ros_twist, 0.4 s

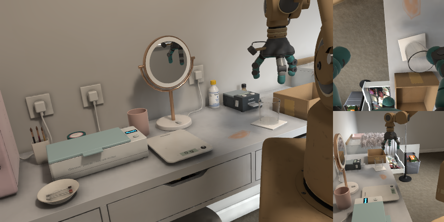R 130 -589 222, 0 -1 -100, 20 -98 1, 111, tips 0 -66 119, 57 33 120, -57 33 120. Camera 157 398 425, 34 -89 -30, -94 -33 -10

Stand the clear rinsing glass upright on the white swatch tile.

twist: {linear: {x: -0.002, y: 0.005, z: 0.000}, angular: {x: 0.00, y: 0.00, z: 0.00}}
gripper: {position: 0.112}
thumb: {thumb_x: 0.000, thumb_y: 0.000, thumb_z: 0.000}
index: {index_x: 0.000, index_y: 0.000, index_z: 0.000}
middle: {middle_x: 0.000, middle_y: 0.000, middle_z: 0.000}
